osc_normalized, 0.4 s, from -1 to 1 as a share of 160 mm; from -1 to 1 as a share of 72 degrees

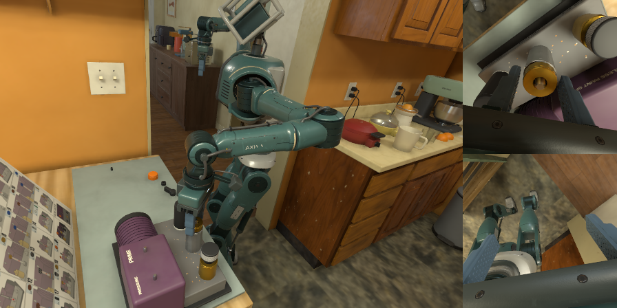R 252 -244 345, 0 0 -100, 0 -100 0, 110. L 181 591 145, 0 0 -100, 29 96 0, 48. Base. Camera 157 1067 604, -8 -88 -47, -99 1 13

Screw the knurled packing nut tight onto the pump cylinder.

[0.000, 0.000, 0.000, 0.000, 0.000, 0.000, -1.00, 0.001, 0.000, -0.001, -0.001, 0.001, 0.061, 0.47, 0.000, 0.000, 0.000]
